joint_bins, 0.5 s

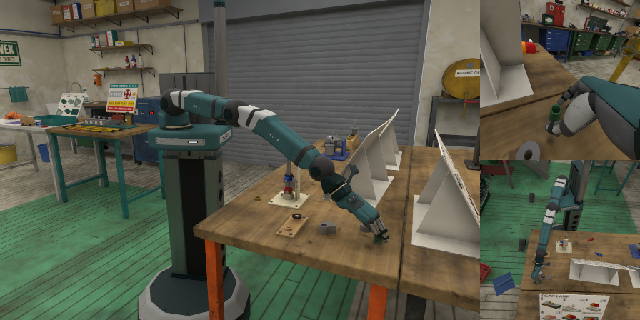R joints -62 88 32 13 46, 422 747 31, -24 47 -85, 90 45 -1, 28, tips 15 17 124, 15 76 126, 6 44 74. Torso joints 686. Base. Camera 1295 552 471, -94 -21 -26, -22 98 -2

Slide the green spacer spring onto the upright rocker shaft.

128 130 124 130 128 74 128 128 128 128 128 128 128 128 128 128 128 128 128
